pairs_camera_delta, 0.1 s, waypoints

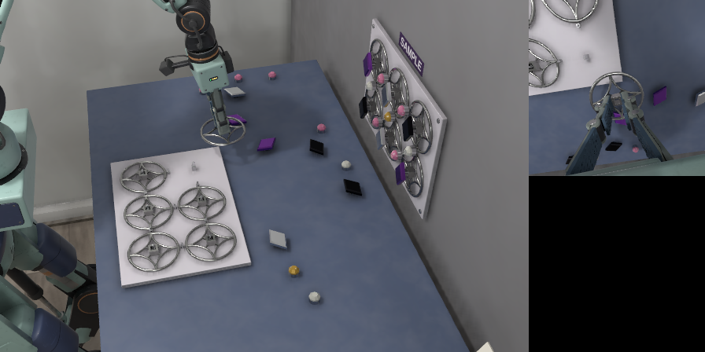R -95 -119 1496, 14 70 70, -33 -63 70, 18. Base. Camera 1010, -1 -74 -67

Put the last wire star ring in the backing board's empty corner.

position x=-61 y=+55 z=-33 rotation rx=-0.5 ry=+4.1 rz=+4.3 grip=-4 | base forward=+0 left=+0 turn_left=+0.0
